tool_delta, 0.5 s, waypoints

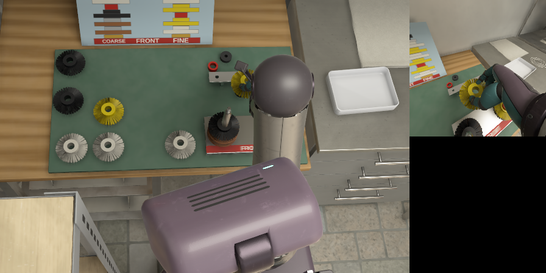R 216 1195 675, -36 86 35, 69 0 72, 20, tips 16 22 124, 15 70 125, 6 45 63, -10 43 56, -22 42 51. Base. Camera 1411, 7 92 39, 100 -8 0

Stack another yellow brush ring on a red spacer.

R424525406488500522485t501512498i502489498m500500500r500500500l501499501 B500500500
